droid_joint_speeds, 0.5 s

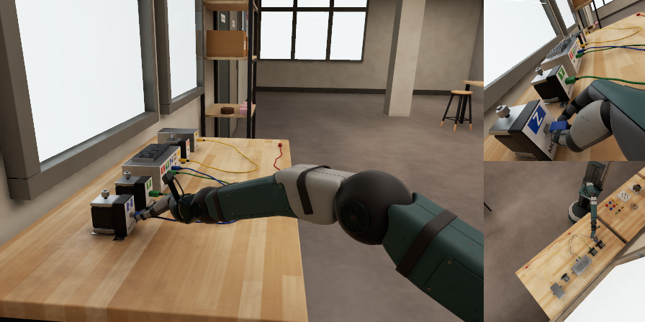R joints -30 62 52 -1 79, 799 469 47, 30 86 -41, 92 -37 -10, 4, tips 13 33 124, 15 60 126, 7 45 64. Torso joints 476. Base. Camera -72 439 439, 93 -23 -29, -24 -97 1

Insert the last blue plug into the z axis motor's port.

[0.00, 0.00, 0.05, -0.13, 0.12, 1.00, 0.001, 0.007, -0.003, 0.001, -0.008, -0.004, 0.000, 0.000, 0.000, 0.000, 0.000, 0.000, 0.000]
